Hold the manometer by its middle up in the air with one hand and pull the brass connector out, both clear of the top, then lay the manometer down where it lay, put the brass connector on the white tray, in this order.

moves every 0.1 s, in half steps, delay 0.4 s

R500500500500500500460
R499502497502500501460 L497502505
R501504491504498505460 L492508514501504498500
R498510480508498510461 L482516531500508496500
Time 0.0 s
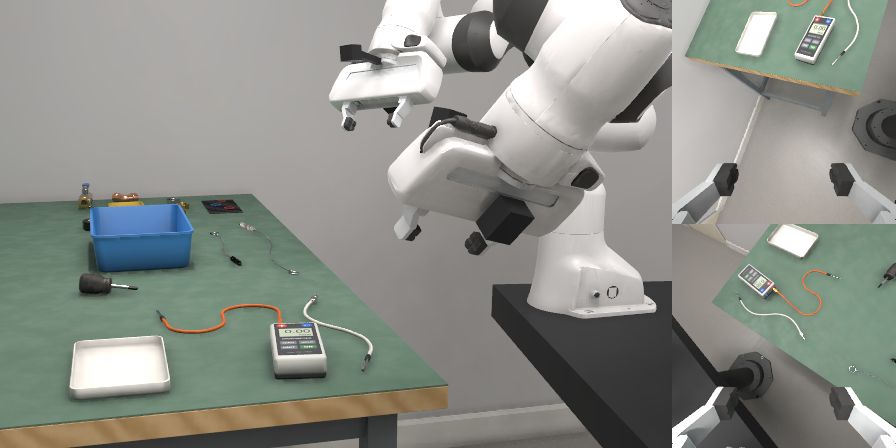C511 R514532618468580449426513566080e618492723 L524545469448577536579528554080e646459501

R496514472513498517500 L471524550500510493500
R494520464517496522500 L462530564499514490500
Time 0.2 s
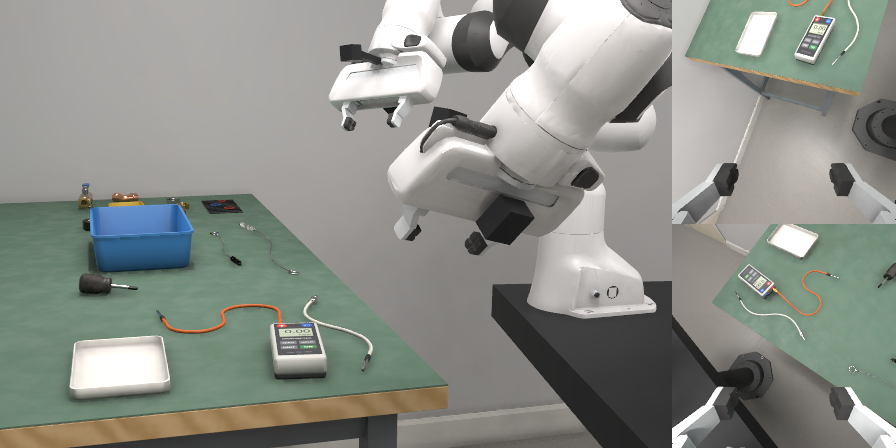C511 R514532618468580449426513566079e618492723 L524545469448577536579528554080e646459501

R493522456518494525500 L456536574499518490500
R492524454520494526500 L453538579499518490500
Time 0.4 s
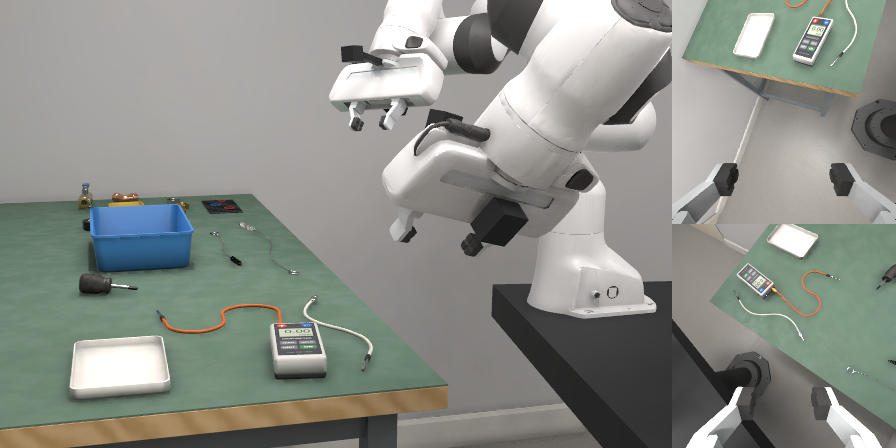C511 R514532618467580450426511566048e617491723 L524545471448577537580528554080e645458501

R494522455521494527500 L453538579500518488500
R495522453520494528500 L453538579500518488500
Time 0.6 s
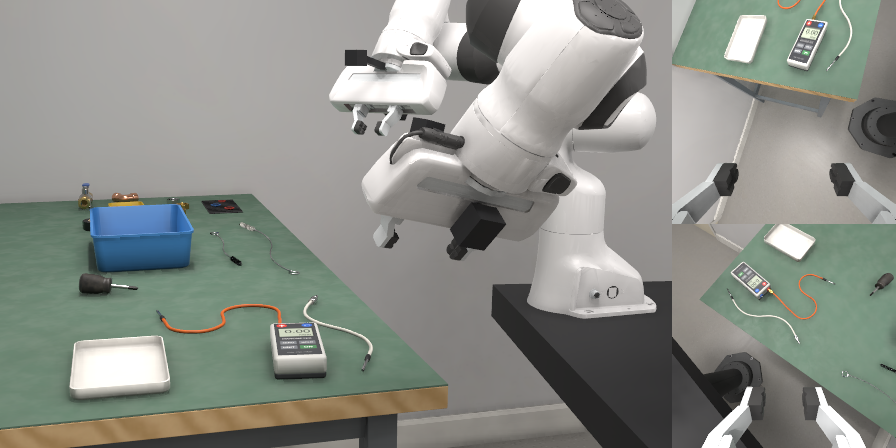C511 R514534615463581454425503566032e616485720 L520548476452579539583525550080e641456498

R493524452520494528500 L453538579500518488500
R495526453520492526500e470448408 L453538579501518491500
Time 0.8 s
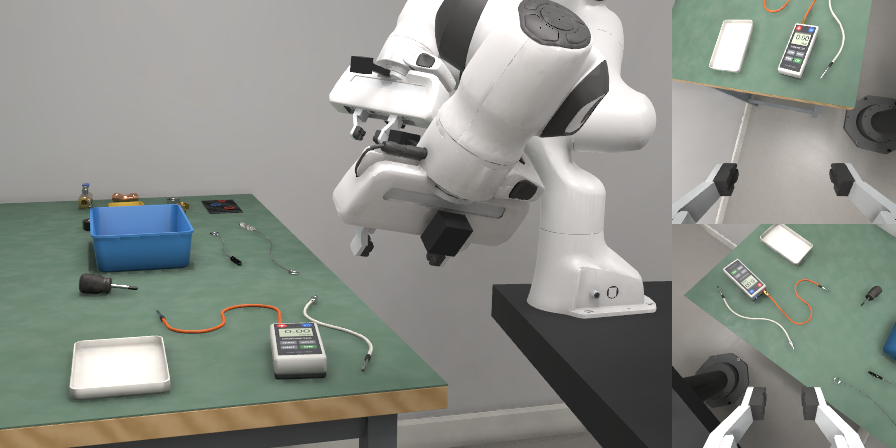C511 R513537608455580460423488563030e613477714 L514553486460581542588521543080e633454494

R492524454521492524500 L451538580501516491500
R492524454522494525500 L451538580499516490500
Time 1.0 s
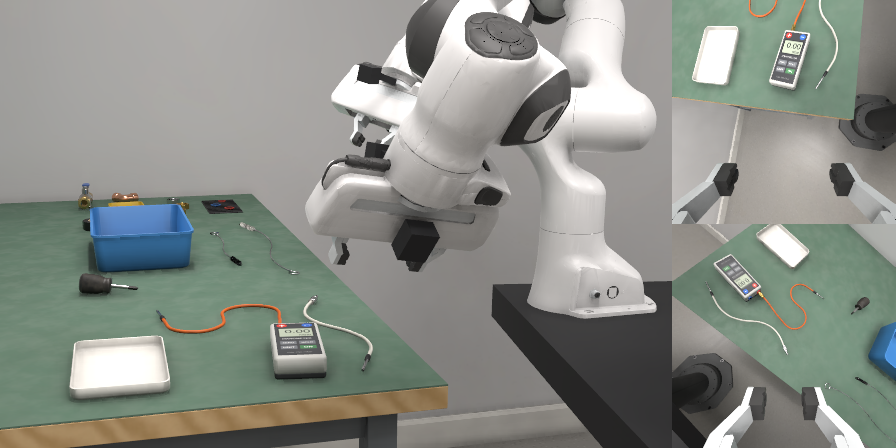C511 R512538605449579465424478561030e610468704 L511556493465583544591518538080e624452490

R496522451521494527500 L454538578499518490500
R496520456518494525500 L456534574501518491500
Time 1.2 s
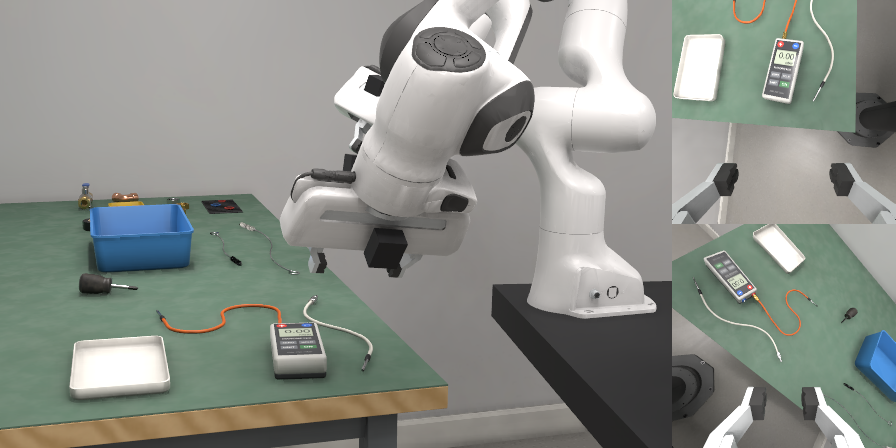C511 R512542598440575472426462556030e608460692 L504561504474585546595513530080e614451485

R495518462517494522500 L460532567501514491500
R497512470513494517500 L469524549501510494500
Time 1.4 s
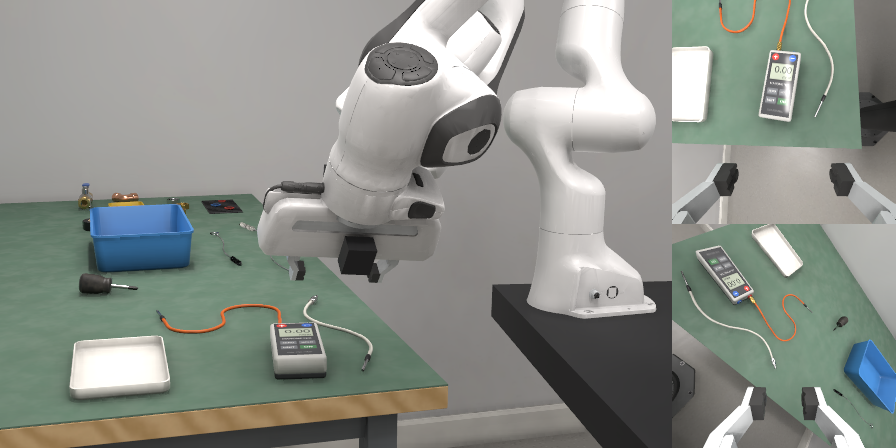C511 R510544593434571476429451550030e604456683 L499566514481586547597509524080e602452480

R498508480507496511500 L479516532501506498500
R499504490504498505500 L489506514500504500500
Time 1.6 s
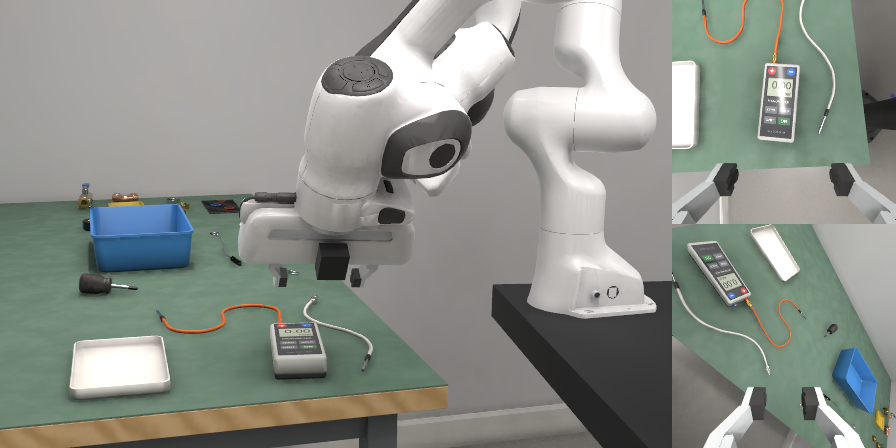C511 R510546589429567479433442546030e601453676 L495569520486587548598505518080e591455474

hold
R500500500500500500500
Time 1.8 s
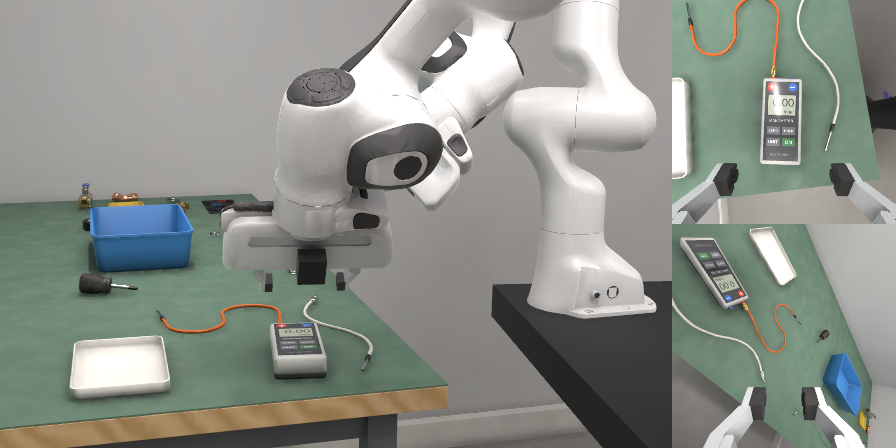C511 R510549584423561482438432539030e599452669 L490573529494587549599500511080e582459472

hold
L500502500
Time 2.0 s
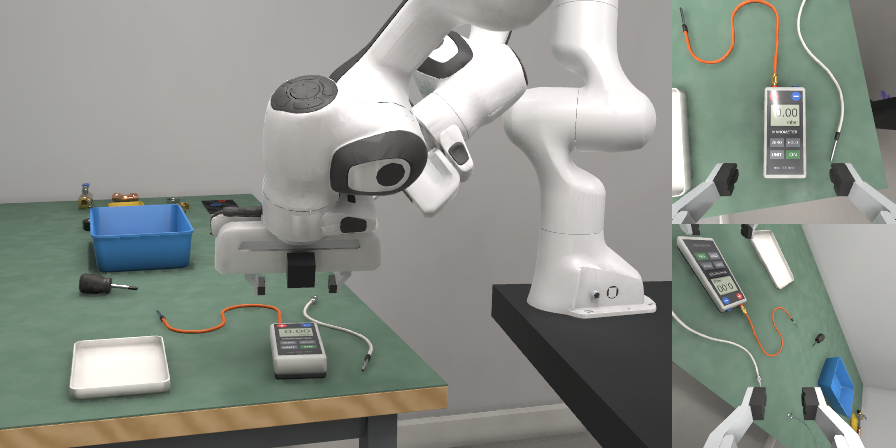C511 R509550582421558483440429537030e598451666 L488574532496587549600500509080e577462472

L499508502
L500516504
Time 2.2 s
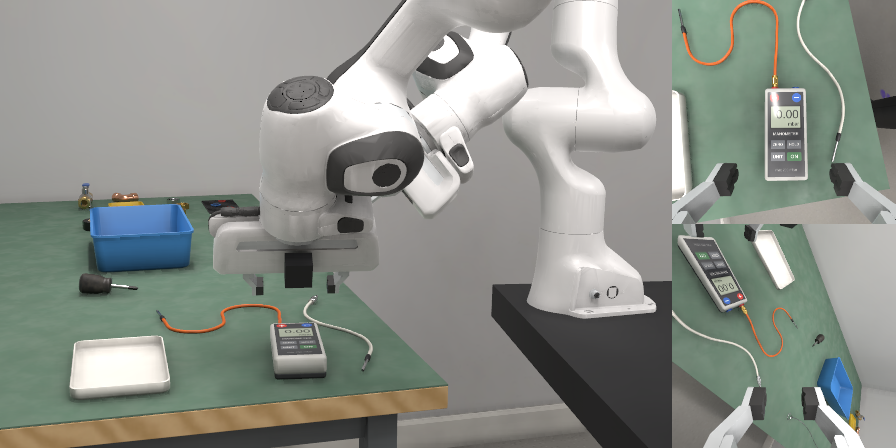C511 R509550582421558483440429536030e598451665 L488575532496587549600500509080e577463472

L499532509
L502554517e461528491
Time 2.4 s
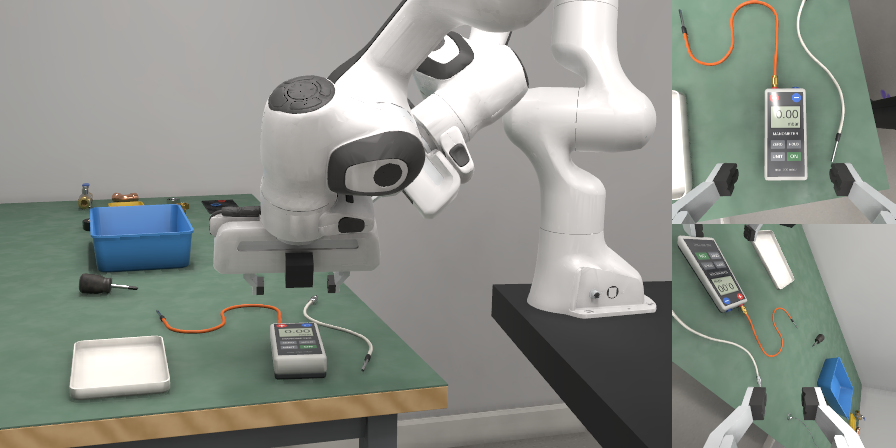C511 R509550582421558483440429536030e598451665 L488575532496587549600500509080e577462472

L500566519500498500500
R500500500 L500566519
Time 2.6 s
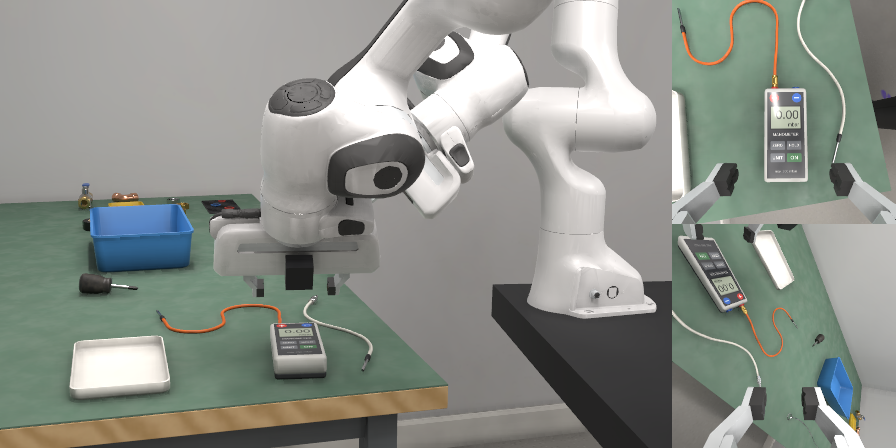C511 R509550582421558483440429536030e598451665 L488576533496587549600500509080e576463472

L499556518
L499542513
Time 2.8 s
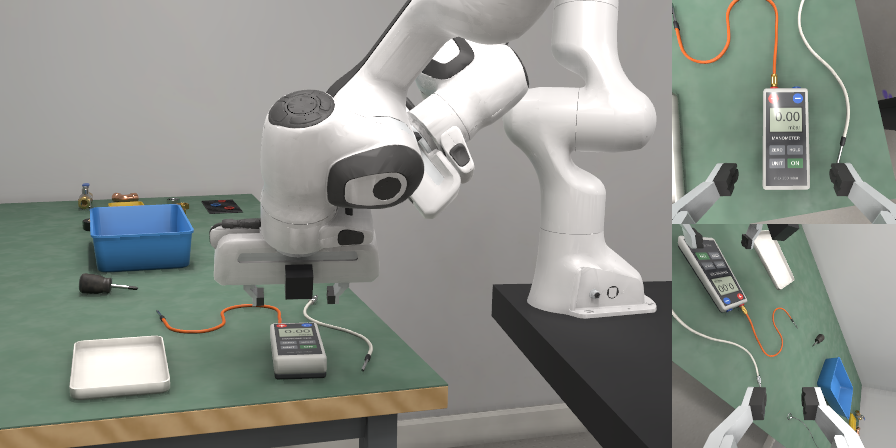C511 R509550582421558483440429536030e598451665 L488580534496587549600500509080e574464471

L500528507
L500516504
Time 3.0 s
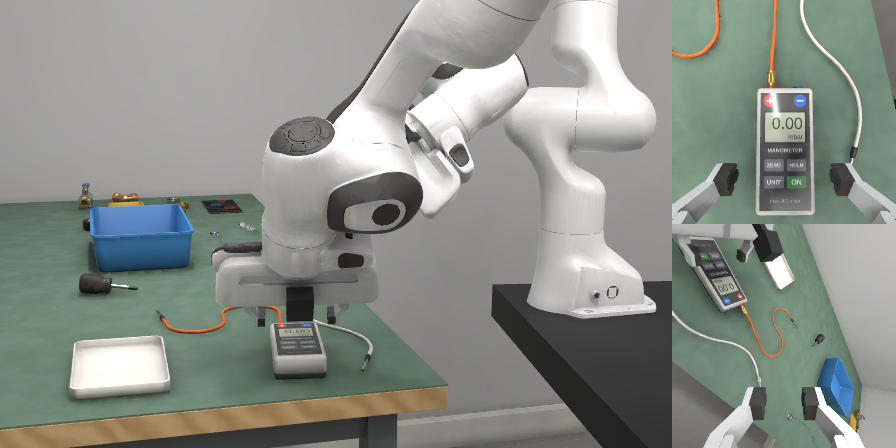C511 R509550582421558483440429536030e598451665 L488588536496587549600499510080e568469471

L499508502
hold
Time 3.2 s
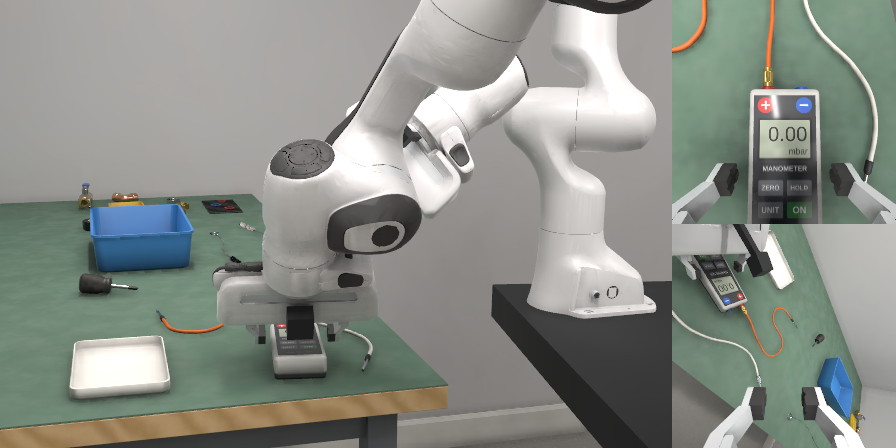C511 R509550582421558483440429536030e598451665 L488593538496587549600500510080e564473471

hold
L499498502500500500460
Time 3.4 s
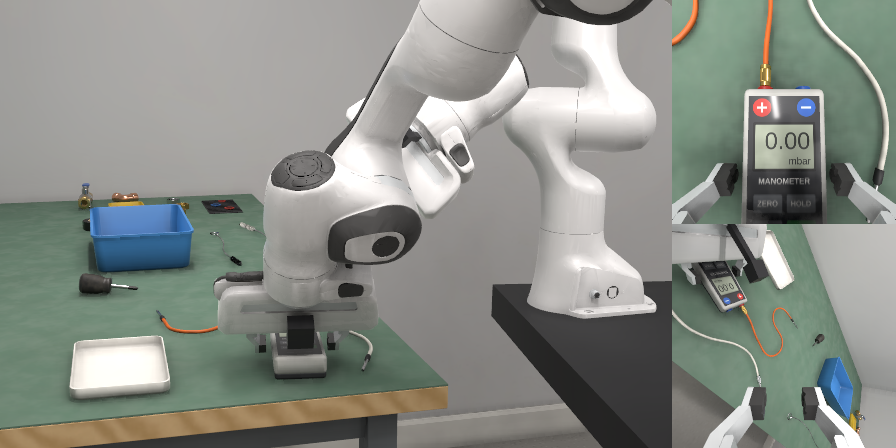C511 R509550582421558483440429536030e598451665 L488595538496587549600500509080e562475471

L500498500500500500460
L500500500500500500460
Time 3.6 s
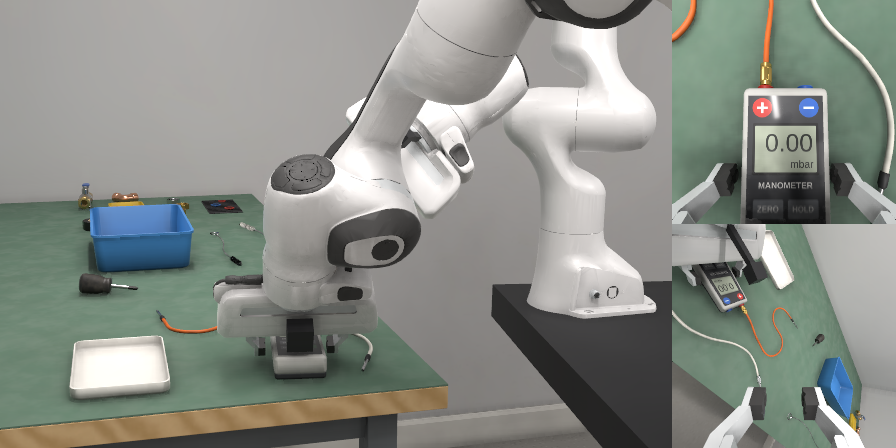C511 R509550582421558483440429536030e598451665 L488597539495587549600500510080e561475471

L500500500500500500460
L500500500500500500490
L500500500500500500490
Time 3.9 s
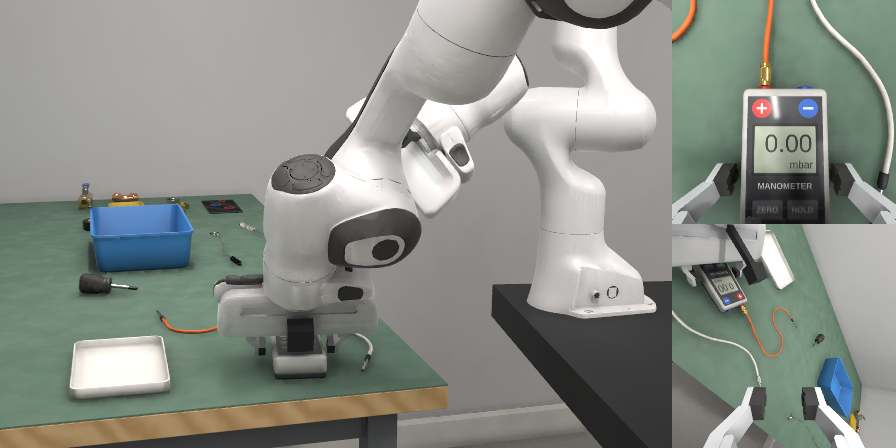C511 R509550582421558483440429536030e598451665 L488596539495587549600500510080e561475472

L500500500500500500490
hold
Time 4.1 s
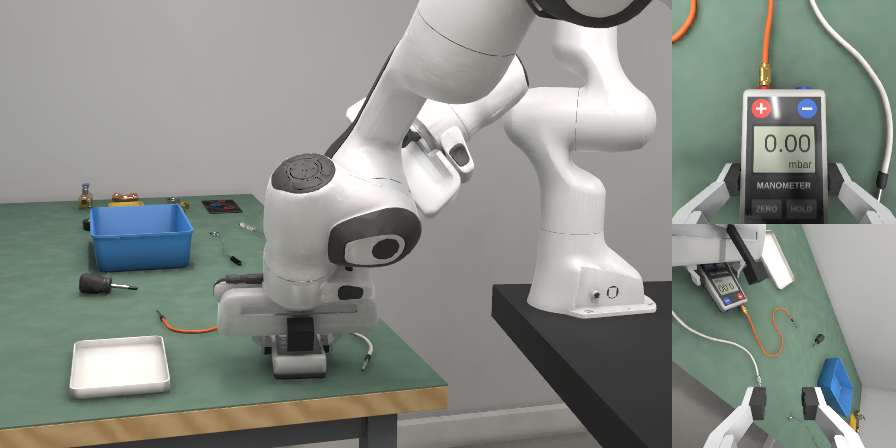C511 R509550582421558483440429536030e598451665 L488596539495587549600500510065e561475472

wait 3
R499500497502500501500 L500494500
R499502495 L500484500
R499506490502500504500 L500468500499502497500
R496508486503500506500 L500456500500508493500
R496510479505498508500 L500448500498514487500
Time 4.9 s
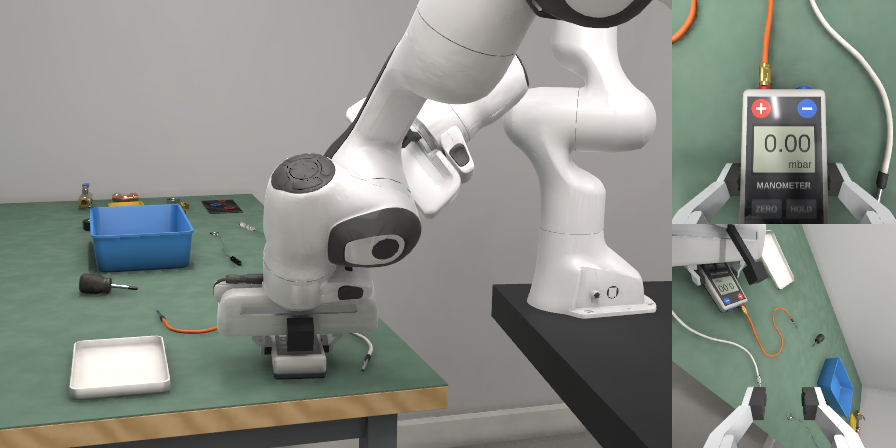C511 R509550582421558483440429536030e598451665 L488596539495587549600500510065e561475472

R494512475507498509500 L500448500497518482500
R492516470508498510500 L502450501497524477500
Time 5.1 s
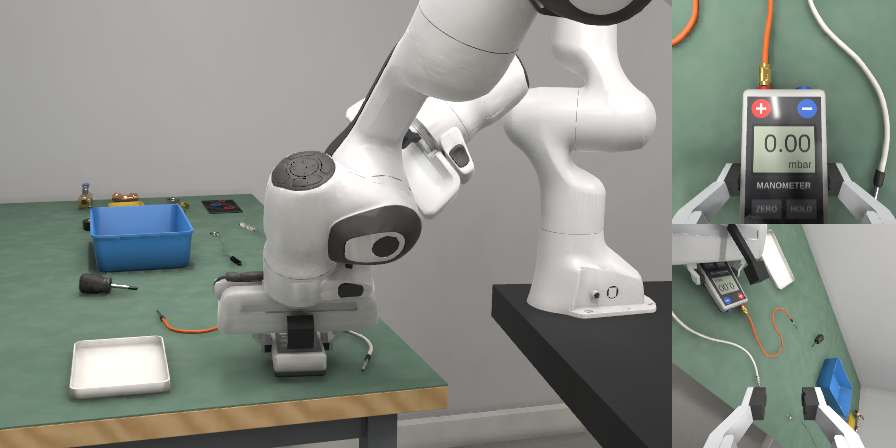C511 R509550581420558483440428536030e597451664 L488595539495587549600500510065e562474472

R492518463508498510500 L501452498496526475500
R492518463510496511500 L501452498497526473500
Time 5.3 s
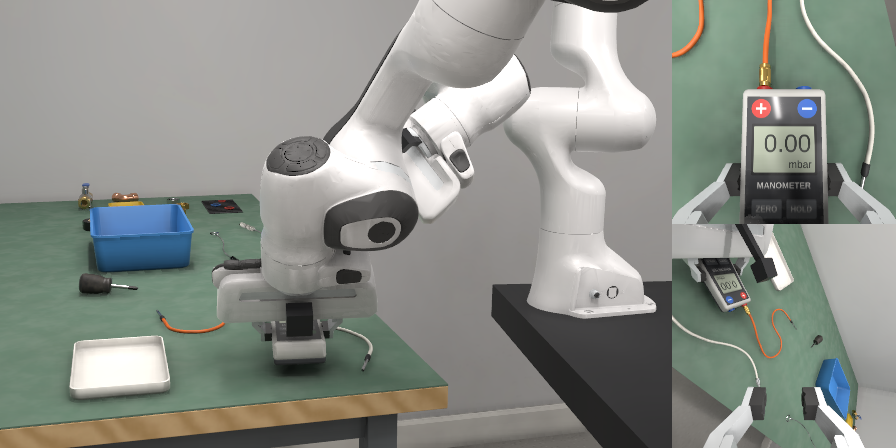C511 R509551580419557484442427535030e597451662 L488590539499587549600497507065e565472472

R493516465509496512500 L500452500496526472500
R493516468507498511500 L501454498495526474500
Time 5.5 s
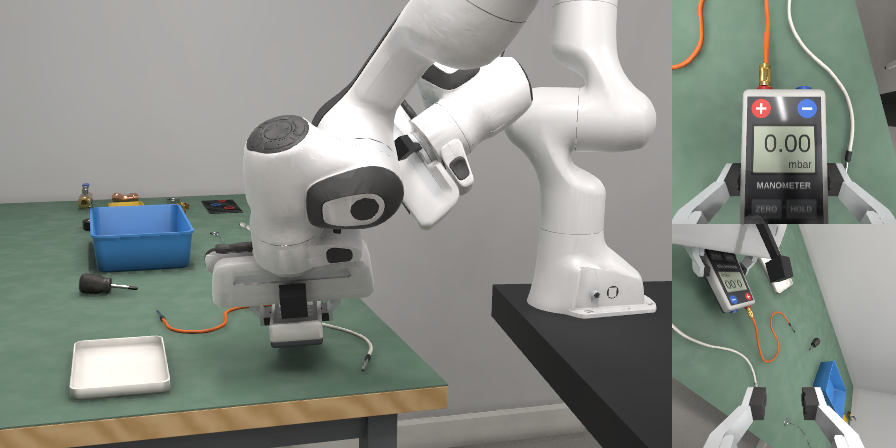C511 R508552577417554485444424533030e596451657 L488585539508588547600491500065e567470473

R493514473507498509500 L501454498496524475500
R496510479506498506500 L502456501496522475500
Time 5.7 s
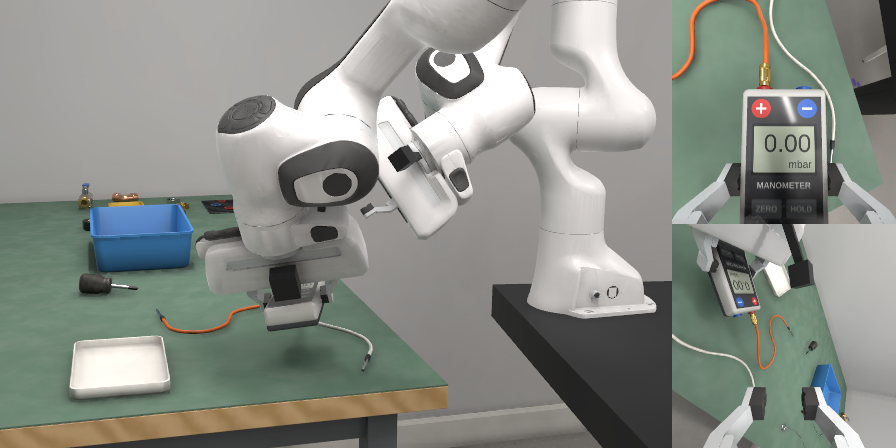C511 R507554573416552486446421530030e594451651 L488579539521587545598481491065e567470473

R497508482504498505500 L500462500497522477500
R498506487502498504500 L501474498498516483500
